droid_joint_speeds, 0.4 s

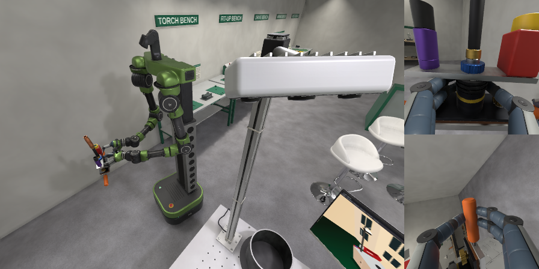R joints -36 -20 108 -110 -46 -75, 511 -110 980, 88 -14 -46, -46 6 -89, 16, tips 0 -18 145, 12 15 145, -12 16 145. L joints -20 -17 109 81 -29 11, 543 24 1027, 99 -16 -7, -16 -99 0, 39, tips 0 28 144, 12 -29 146, -12 -28 147. Torso joints 696. Base. Camera 464 1084 1866, -47 -65 -59, -81 58 1

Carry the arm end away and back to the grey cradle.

[0.00, 0.00, 0.00, 0.00, 0.00, 0.00, 0.98, 0.000, 0.000, 0.000, 0.000, 0.000, 0.000, 0.000, 0.000, 0.000, 0.00, 0.00, 0.00, 0.00, 0.00, 0.00, 0.81, 0.000, 0.000, 0.000, 0.000, 0.000, 0.000, 0.000, 0.000, 0.000, 0.000, -0.300, 0.027, -0.242]
